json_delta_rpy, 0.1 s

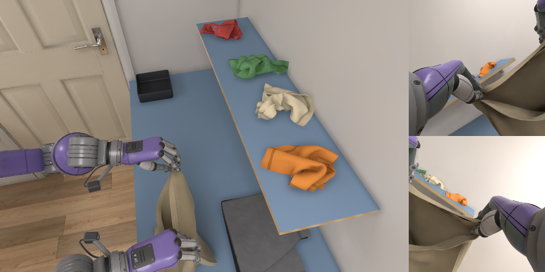R 637 -73 1127, 64 7 -77, 76 9 64, 0, tips 15 37 125, 22 50 126, 5 52 127, -12 47 122. L 636 136 1126, 64 -7 -77, -76 7 -64, 0, tips 16 -36 124, 21 -48 125, 5 -48 126, -13 -47 121. Base. Camera 641 -259 1700, 12 64 -76, 97 -22 -3

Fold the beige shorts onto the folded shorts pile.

{"right": {"position": {"x": 3.6, "y": -0.1, "z": -3.7}, "rotation": {"roll": 0.0, "pitch": 0.0, "yaw": -0.3}}, "left": {"position": {"x": 3.6, "y": 0.3, "z": -3.7}}}
